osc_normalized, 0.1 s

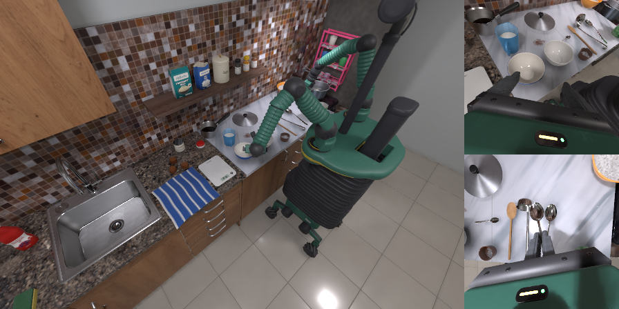R 490 -232 422, 27 7 -96, 26 -97 0, 7. L 330 429 378, 50 -50 -71, -71 -71 0, 104. Base. Camera -227 1059 1218, 53 -43 -73, -65 -76 -2

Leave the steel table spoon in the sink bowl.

[0.000, -0.002, 0.000, 0.000, 0.000, 0.000, 1.00, 0.000, -0.002, 0.001, 0.000, 0.000, 0.000, -0.89, 0.000, 0.095, 0.000]
